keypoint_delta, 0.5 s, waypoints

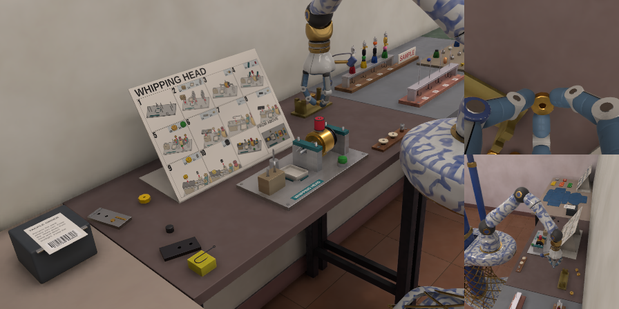R 210 515 1335, -1 100 0, -66 -1 -75, 17, tips 0 -16 146, 15 9 146, -14 8 146. Base. Camera 581, -4 45 89, 100 9 0

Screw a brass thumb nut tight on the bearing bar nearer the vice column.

R482404450498500479506500520t500508496i489493494m510495495 B500500500
